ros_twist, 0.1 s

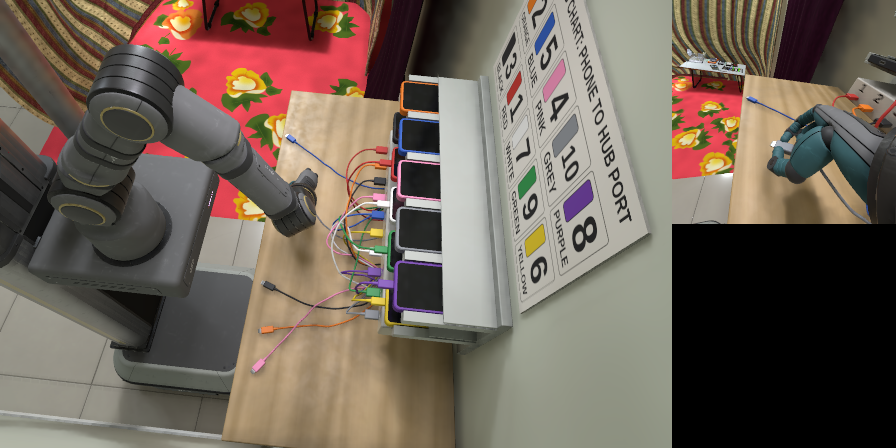R 348 166 47, -42 30 -86, 54 84 3, 3, tips 16 27 91, 15 48 92, 6 38 53. Base. Camera 459 -325 832, -1 46 -89, 99 10 4

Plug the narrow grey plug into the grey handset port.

twist: {linear: {x: -0.007, y: 0.006, z: -0.090}, angular: {x: 0.00, y: 0.00, z: 0.00}}
gripper: {position: 0.000}
thumb: {thumb_x: 0.000, thumb_y: 0.000, thumb_z: 0.000}
index: {index_x: 0.000, index_y: 0.000, index_z: 0.000}
middle: {middle_x: 0.000, middle_y: 0.000, middle_z: 0.000}
cmd_vel: {linear: {x: 0.000, y: 0.000}, angular: {z: 0.00}}
